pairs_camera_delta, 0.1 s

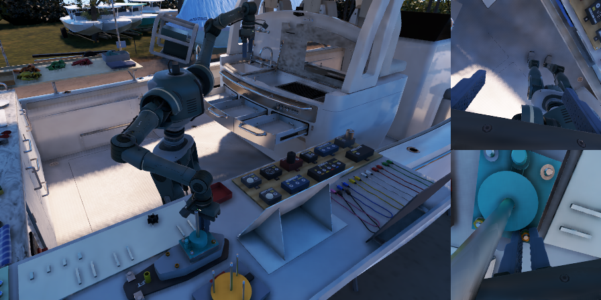R -77 283 1053, 0 86 51, -89 -23 39, 12. L 116 -512 1524, 0 86 51, -31 48 -82, 110. Base. Camera 865, 0 -86 -51

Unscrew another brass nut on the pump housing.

R: position x=+1 y=+0 z=-1 rotation rx=+0.0 ry=-9.1 rz=-5.3 grip=-12 | base forward=+0 left=+0 turn_left=+0.0
